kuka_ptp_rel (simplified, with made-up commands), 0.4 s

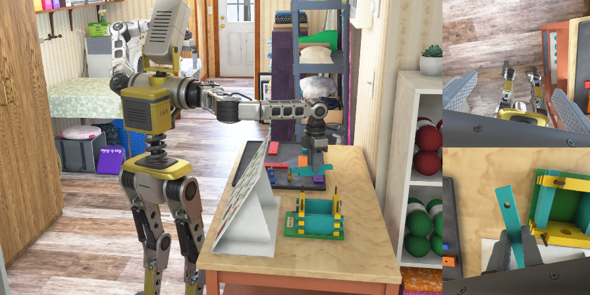R joints 84 138 -89 87 -85 88 -3, 9 -669 168, 1 1 -100, -75 -67 -1, 17. L joints 141 33 -110 96 -47 97 -122, 381 133 403, 0 0 -100, 0 -100 0, 110. Torso joints 471. Base. Camera -1462 -1214 797, 80 50 -34, 52 -85 -3

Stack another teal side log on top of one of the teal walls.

R: PTP_REL {A1 0.98, A2 -3.47, A3 -1.69, A4 -27.04, A5 0.33, A6 0.65, A7 -10.75}
R: GRIP(0.0)
L: PTP_REL {A1 -0.08, A2 0.07, A3 -0.06, A4 0.24, A5 -0.09, A6 -0.20, A7 0.08}
SET_torso({t1 1.4})
